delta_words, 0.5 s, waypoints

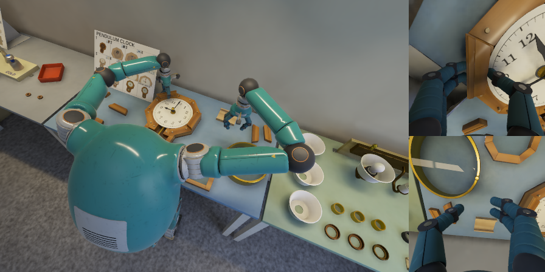R 197 707 549, -1 100 0, -98 -1 20, 47, tips 0 -32 146, 12 32 147, -12 32 147. L -167 845 887, 0 100 1, 33 1 -94, 31, tips 0 25 145, 12 -24 146, -12 -23 146. Base. Camera 907, 6 82 57, 100 -7 0

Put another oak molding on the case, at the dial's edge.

R open 1t500499500i500501500m500501500 L left 1 down 6 close 15t500487496i500511497m500511497 B500500500
